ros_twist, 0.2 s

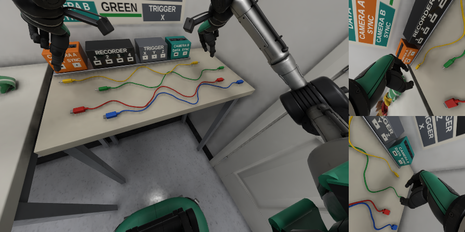R 645 -340 933, 1 -47 -88, 100 5 -1, 20, tips 15 22 125, 16 71 126, 6 44 74, -10 40 66, -21 39 59. L 628 172 930, -5 48 -88, -100 -6 2, 19, tips 15 -23 125, 16 -70 126, 6 -44 74, -10 -40 66, -21 -39 60. Base. Camera 213 -28 1136, 56 -26 -79, -31 -95 10

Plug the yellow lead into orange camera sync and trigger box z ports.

right_twist: {linear: {x: 0.202, y: -0.012, z: -0.130}, angular: {x: -0.57, y: -0.01, z: 0.03}}
right_gripper: {position: 0.015}
right_thumb: {thumb_x: 0.000, thumb_y: 0.003, thumb_z: 0.000}
right_index: {index_x: 0.001, index_y: -0.011, index_z: 0.000}
right_middle: {middle_x: 0.006, middle_y: 0.001, middle_z: -0.002}
right_ring: {ring_x: 0.000, ring_y: -0.001, ring_z: 0.006}
right_little: {little_x: 0.000, little_y: 0.000, little_z: 0.000}
left_twist: {linear: {x: 0.111, y: 0.079, z: -0.120}, angular: {x: 0.57, y: 0.02, z: 0.07}}
left_gripper: {position: 0.015}
left_thumb: {thumb_x: 0.000, thumb_y: 0.008, thumb_z: 0.000}
left_index: {index_x: 0.000, index_y: -0.003, index_z: 0.000}
left_middle: {middle_x: 0.002, middle_y: 0.003, middle_z: -0.002}
left_ring: {ring_x: 0.000, ring_y: 0.001, ring_z: -0.005}
left_little: {little_x: 0.000, little_y: 0.000, little_z: -0.008}
cmd_vel: {linear: {x: 0.000, y: 0.000}, angular: {z: 0.00}}
